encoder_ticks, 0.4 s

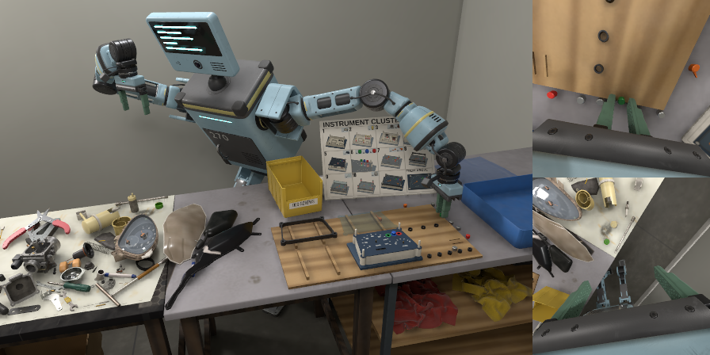R joints 149 40 -71 108 -57 115 -100, 393 -179 376, 0 0 -100, 0 -100 0, 110. L joints 80 119 -113 61 -34 55 -126, -8 823 29, 0 0 -100, -71 -71 0, 22. Torso joints 326. Base. Camera 1243 1065 792, -70 -55 -46, -59 81 -7
3743,2499,1235,3279,1403,3353,905,110,2958,3401,765,2745,1667,2676,611,22,326,0,0,2048

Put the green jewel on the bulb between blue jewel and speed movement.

3743,2499,1235,3279,1403,3353,905,110,2962,3397,759,2743,1668,2673,610,22,326,0,0,2048
